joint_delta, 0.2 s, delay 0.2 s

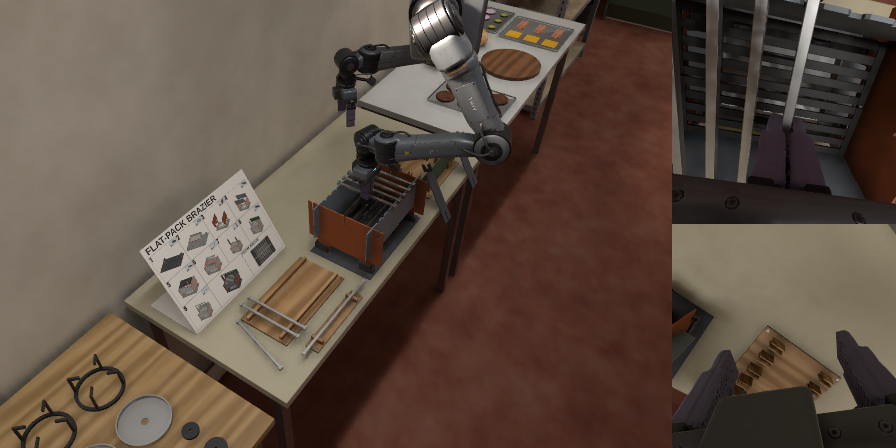R joints -24 6 -16 121 -6 -96 3, 275 -161 233, 0 0 -100, 34 -94 0, 94. L joints -37 11 -6 121 -35 -82 16, 192 203 186, 0 0 -100, 50 87 0, 7. Torso joints 772. Base. Camera 196 1592 1389, 5 -72 -69, -100 -6 0

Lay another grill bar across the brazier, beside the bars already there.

L500500500500500500500515 B500500500
